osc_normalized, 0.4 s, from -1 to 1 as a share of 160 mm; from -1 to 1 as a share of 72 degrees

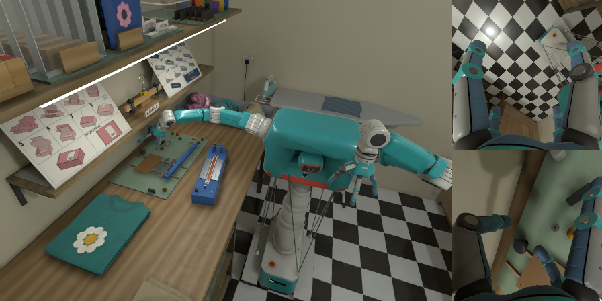R 52 -885 904, -2 -60 -80, 42 73 -55, 46, tips 0 -35 117, 92 0 112, 0 24 112, -96 0 108. L 398 131 1165, 1 0 -100, 0 -100 0, 126, tips 0 73 123, 73 0 123, 0 -73 123, -73 0 123. Base. Camera 1164 -92 1773, -78 -23 -58, -31 95 4

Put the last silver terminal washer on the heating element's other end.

[-0.013, 0.034, 0.010, 0.002, -0.083, -0.113, 0.52, 0.000, 0.051, -0.010, 0.000, 0.000, 0.000, 0.000, -0.011, -0.005, 0.000, 0.000, 0.000, 0.000, 0.000, 0.000, 0.000, 0.000, 0.000, -1.00, 0.000, 0.000, 0.000, 0.000, 0.000, 0.000, 0.000, 0.000, 0.000, 0.000, 0.000, 0.000, 0.000, 0.000, 0.000]
